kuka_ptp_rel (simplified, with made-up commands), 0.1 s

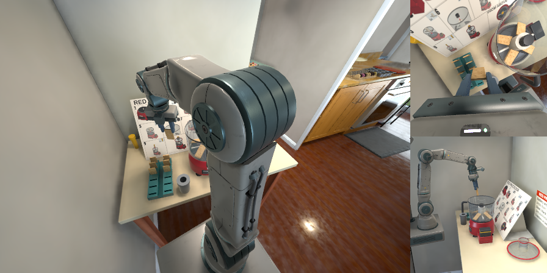R joints 0 1 8 105 -8 66 45, 485 29 316, 16 -10 -98, -57 -82 -1, 34. Torso joints 553. Base. Camera -3 110 684, 66 -36 -66, -48 -88 0

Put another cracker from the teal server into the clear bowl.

PTP_REL {A1 1.28, A2 -0.59, A3 -1.33, A4 -1.08, A5 -0.55, A6 0.53, A7 -0.76}
GRIP(32.4)
